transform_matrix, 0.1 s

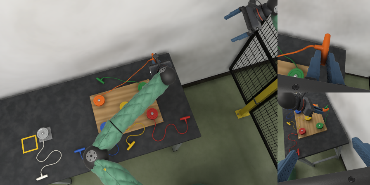R 894 -229 523, 14 74 -66, 99 -13 6, 110. L 948 114 289, 75 2 -67, 2 -100 0, 13. Camera 337 347 1541, 35 -7 -93, -29 -96 -3
right matrix: 0.044 0.989 0.140 0.894 0.662 -0.134 0.737 -0.229 0.748 0.060 -0.661 0.523; gripper: 0.110
left matrix: 0.666 0.024 0.745 0.948 0.014 -1.000 0.020 0.114 0.745 -0.004 -0.667 0.289; gripper: 0.013

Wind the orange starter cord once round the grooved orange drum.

right matrix: 0.044 0.989 0.139 0.894 0.664 -0.133 0.736 -0.229 0.747 0.060 -0.662 0.523
left matrix: 0.666 0.024 0.745 0.948 0.014 -1.000 0.020 0.115 0.746 -0.004 -0.666 0.289; gripper: 0.000
